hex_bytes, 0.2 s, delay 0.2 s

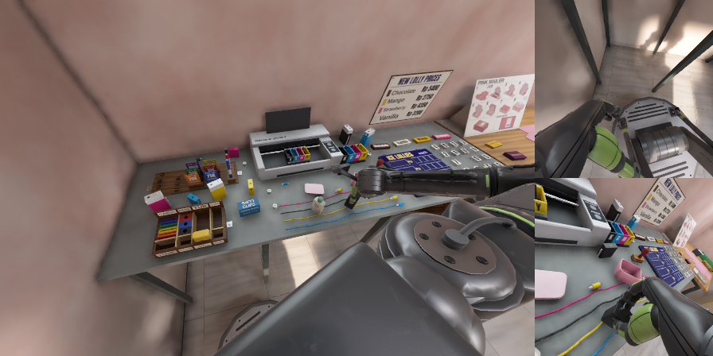R 328 553 398, -1 100 0, 64 1 77, 19, tips 16 30 124, 24 65 125, 6 64 125, -10 40 61, -21 40 55. L -207 787 -105, 67 74 -4, 53 -52 -67, 96, tips 15 12 123, 21 -106 124, 4 -106 125, -13 -107 122, -28 -104 102. Base. Head -33 48. Camera 1419, 0 74 67, 100 0 0

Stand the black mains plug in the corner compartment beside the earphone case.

8C374B68B7F07F378BF3F7F37DF8137FA81980C7FF80C80780180B7EC7FD8097EE800800800800800800000800800800800800800800800800800800800800800800800800800800800
